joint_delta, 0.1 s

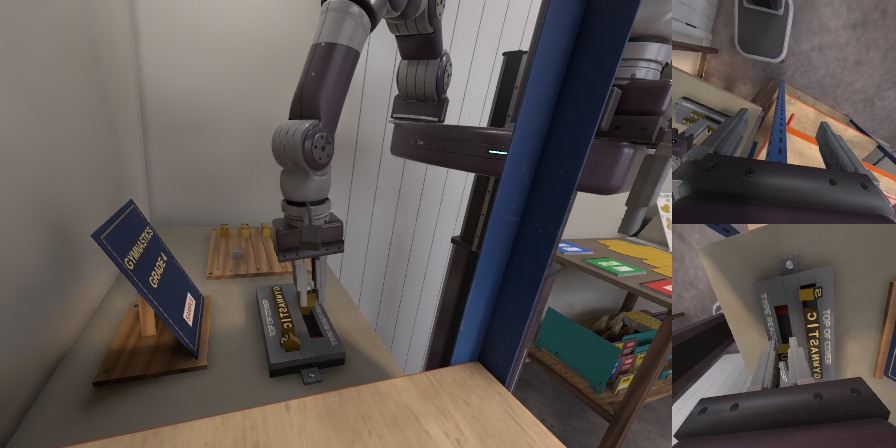R joints -20 51 35 70 9 29 121, 431 -33 917, -12 3 -99, 94 -31 -13, 17. L joints 5 4 20 142 0 14 -5, 269 209 1111, 0 0 -100, 0 100 0, 94. Torso joints 877. Base. Camera 672 307 1166, -60 -74 -30, -79 60 11

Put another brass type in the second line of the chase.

R501504500498500499499493 B500500500
